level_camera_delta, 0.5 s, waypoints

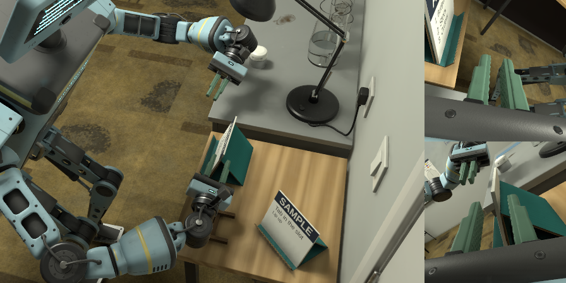R 27 937 748, 27 -6 96, 91 34 -24, 30. L 8 915 991, -46 38 -80, -87 -38 33, 13. Base. Camera 1807, 1 75 66, 100 -1 0

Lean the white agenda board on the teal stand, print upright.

R478471426500500500500 L500500500
